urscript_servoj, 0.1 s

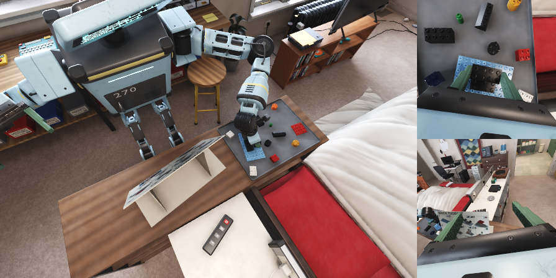R joints 57 78 20 141 -91 73 33, 387 -299 490, 86 39 -34, 42 -91 2, 110. L joints 109 58 -108 105 -119 85 127, 490 409 65, 12 42 -90, 96 -29 -1, 62. Torso joints 445. Base. Camera 775 -24 896, -42 24 -87, 48 88 1
servoj([0.9915, 1.3676, 0.3453, 2.4591, -1.5828, 1.2677, 0.5735]) # right
rq_move(0) # right
servoj([1.9021, 1.0051, -1.8920, 1.8283, -2.0764, 1.4889, 2.2122]) # left
rq_move(111) # left
set_torso([0.445])
set_base([0.000, 0.000, 0.0000])

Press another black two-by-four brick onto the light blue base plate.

servoj([1.8995, 1.0042, -1.8922, 1.8243, -2.0780, 1.4857, 2.2111]) # left
rq_move(133) # left
